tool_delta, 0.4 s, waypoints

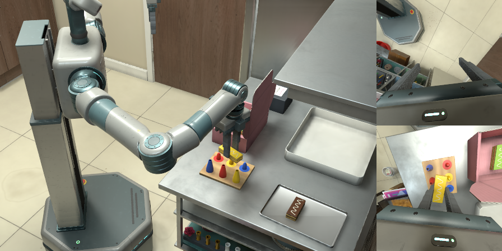R 160 1084 1219, 1 100 -1, 73 -1 68, 34. L -176 1003 2078, 0 100 0, -13 0 99, 128. Base. Camera 2040, 0 62 78, 100 0 0

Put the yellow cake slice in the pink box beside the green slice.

R584560505501502466499 B500500500
